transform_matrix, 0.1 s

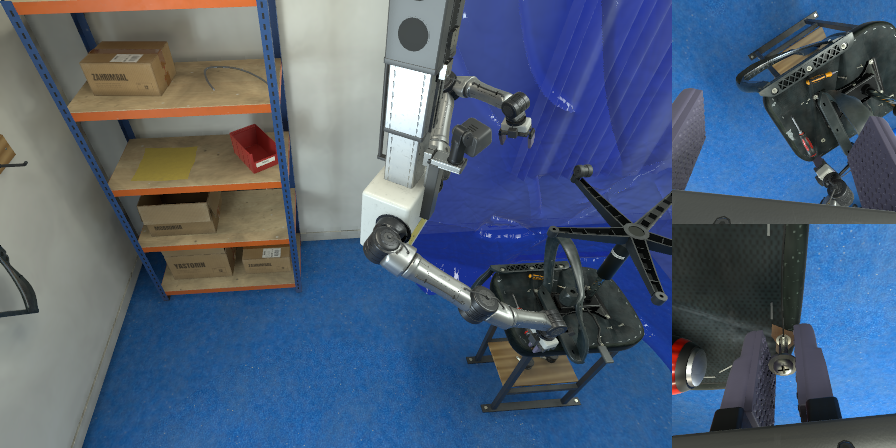R 635 -29 103, 0 0 -100, 73 -69 0, 16. L 282 451 639, 25 22 -94, 97 -9 24, 94. Base. Camera 385 -1086 1585, -37 60 -72, 86 51 -1
right matrix: 0.689 0.725 -0.004 0.635 0.725 -0.689 -0.001 -0.029 -0.003 -0.002 -1.000 0.103; gripper: 0.016
left matrix: 0.034 0.968 0.250 0.282 0.970 -0.092 0.224 0.451 0.240 0.235 -0.942 0.639; gripper: 0.094
base: 0.000 0.000 0.000

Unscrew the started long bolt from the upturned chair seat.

right matrix: 0.267 0.964 -0.003 0.634 0.964 -0.267 -0.003 -0.028 -0.003 -0.002 -1.000 0.103; gripper: 0.012
left matrix: 0.034 0.968 0.250 0.282 0.970 -0.092 0.224 0.451 0.240 0.235 -0.942 0.640
